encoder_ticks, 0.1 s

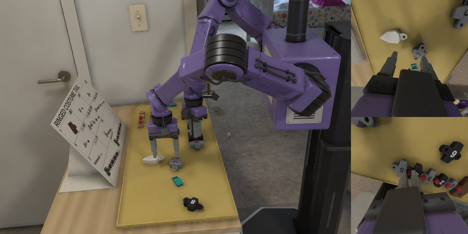R joints 138 -9 40 109 -22 -44 37, 391 10 842, 0 0 -100, 62 -78 0, 12. L joints 129 26 36 105 -41 -62 -19, 488 159 856, 0 0 -100, -100 -5 0, 64. Torso joints 686. Base. Camera 328 1081 1500, 11 -87 -48, -99 -8 -8
3624,1950,2500,3284,1799,1543,2465,12,3519,2342,2454,3242,1583,1339,1827,64,686,0,0,2048

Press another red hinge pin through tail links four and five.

3601,1931,2486,3276,1785,1570,2462,0,3517,2342,2454,3240,1584,1338,1826,64,686,0,0,2048
